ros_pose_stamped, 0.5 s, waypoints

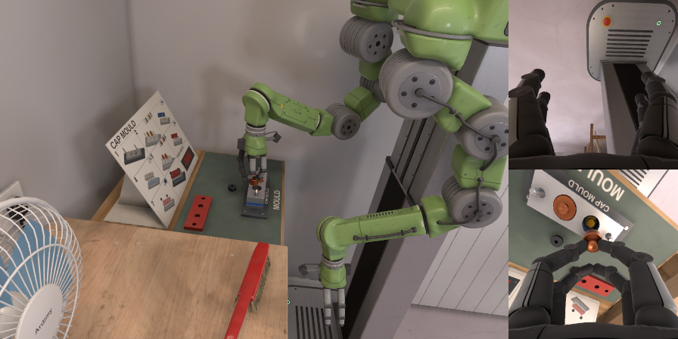R 366 -72 919, 1 0 -100, -52 86 0, 11, tips 18 -14 146, 18 13 146, -18 6 143, -18 -6 143. L 97 190 696, -17 0 -99, 0 -100 0, 126, tips 18 74 147, 18 -74 147, -18 -74 147, -18 74 147. Base. Camera 368 857 1520, -1 -85 -53, -99 -5 10
right_pose: {position: {x: 0.3658, y: -0.0720, z: 0.9192}, orientation: {x: -0.268, y: 0.963, z: 0.001, w: 0.005}}
right_gripper: {position: 0.0107}
right_thumb: {thumb_x: 0.0185, thumb_y: -0.0136, thumb_z: 0.1457}
right_index: {index_x: 0.0184, index_y: 0.0131, index_z: 0.1459}
right_middle: {middle_x: -0.0184, middle_y: 0.0058, middle_z: 0.1426}
right_ring: {ring_x: -0.0184, ring_y: -0.0062, ring_z: 0.1426}
left_pose: {position: {x: 0.0972, y: 0.1895, z: 0.6956}, orientation: {x: -0.996, y: 0.000, z: 0.086, w: 0.001}}
left_gripper: {position: 0.1261}
left_thumb: {thumb_x: 0.0184, thumb_y: 0.0740, thumb_z: 0.1466}
left_index: {index_x: 0.0184, index_y: -0.0741, index_z: 0.1465}
left_middle: {middle_x: -0.0184, middle_y: -0.0741, middle_z: 0.1465}
left_ring: {ring_x: -0.0184, ring_y: 0.0741, ring_z: 0.1465}
base: {forward: 0.0000, left: 0.0000, turn_left: 0.000}

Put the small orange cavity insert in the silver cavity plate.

right_pose: {position: {x: 0.3528, y: -0.0835, z: 0.8989}, orientation: {x: -0.260, y: 0.966, z: 0.001, w: 0.001}}
right_gripper: {position: 0.0000}
right_thumb: {thumb_x: 0.0184, thumb_y: -0.0040, thumb_z: 0.1417}
right_index: {index_x: 0.0184, index_y: -0.0019, index_z: 0.1389}
right_middle: {middle_x: -0.0184, middle_y: -0.0003, middle_z: 0.1400}
right_ring: {ring_x: -0.0184, ring_y: 0.0003, ring_z: 0.1398}
left_pose: {position: {x: 0.0978, y: 0.1898, z: 0.6954}, orientation: {x: -0.996, y: 0.000, z: 0.086, w: 0.001}}
base: {forward: 0.0001, left: 0.0000, turn_left: 0.000}
